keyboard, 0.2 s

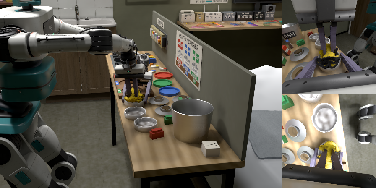R -36 574 1406, 11 99 11, -98 8 20, 17. L -33 585 1414, -17 49 -85, -98 0 19, 96. Base. Camera 606, 0 36 93, 100 0 0

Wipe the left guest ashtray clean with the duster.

R> d14 w11 x8 L> x10
